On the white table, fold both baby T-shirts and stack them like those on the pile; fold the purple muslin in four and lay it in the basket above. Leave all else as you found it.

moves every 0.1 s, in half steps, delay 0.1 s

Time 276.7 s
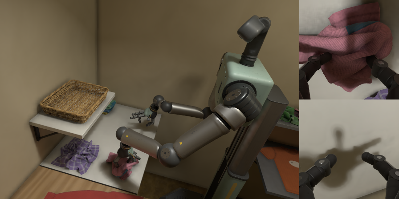C531 R521729541467594509407466514039t500471645i523603629m500528646r477600631e624678515 L493743456493600502419496441055t500537645i523398629m500464647r477398629e544654398

L501520502503500489500
L500516500501500490500
L503510501501500495500t500501500
L504502500
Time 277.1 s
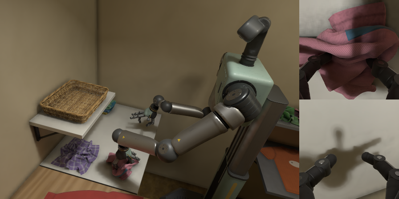C531 R521729541467594509407466514039t500471645i523602629m500528646r477600631e624678515 L493747456501600504419503441055t500537645i523398629m500464647r477398629e542653403

L504498500
hold
hold
L502502499t500501500
Lm500499500
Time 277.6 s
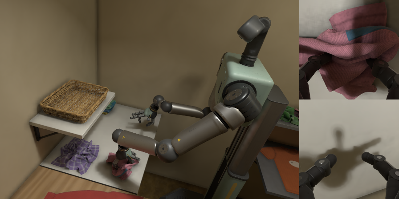C531 R521729541467594509407466514039t500471645i523602629m500528646r477600631e624678515 L493747456501600504419503441055t500537645i523398629m500464647r477398629e542653403

hold
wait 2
L504500502500498500500
L506500510500488500500
L509500520500476500500
